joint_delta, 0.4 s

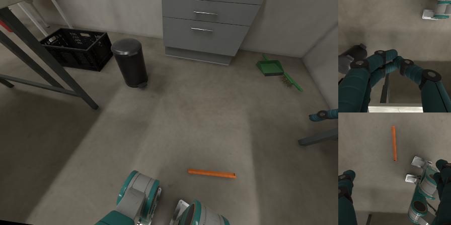R joints 80 81 -86 133 61 -65 -118, 334 -259 635, -2 0 -100, -96 -28 2, 126, tips 0 -75 146, 12 74 147, -12 74 147. L joints 150 94 -104 123 114 -87 61, 416 266 953, 1 -1 -100, -100 -8 -1, 0, tips 0 5 144, 12 -4 146, -12 -4 146. Torso joints 352. Base. Head 23 58. Camera 154 27 858, 49 21 -85, 39 -92 0

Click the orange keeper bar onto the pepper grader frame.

R490489496487487504500494t500508500i500491500m500491500 Lt500499499i500502499m500502499 B500500500
